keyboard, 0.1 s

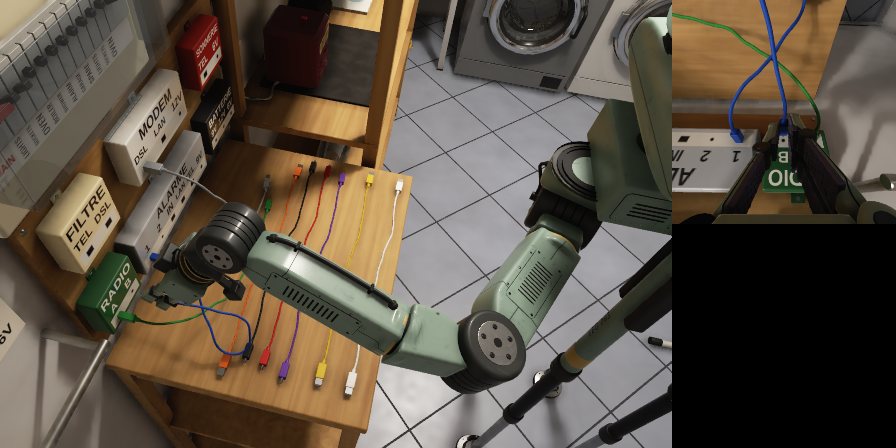R -241 714 395, -56 82 12, -21 0 -98, 11. Base. Camera 873, 5 79 61, 100 -6 0

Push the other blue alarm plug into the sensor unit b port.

> a3 w1 x11
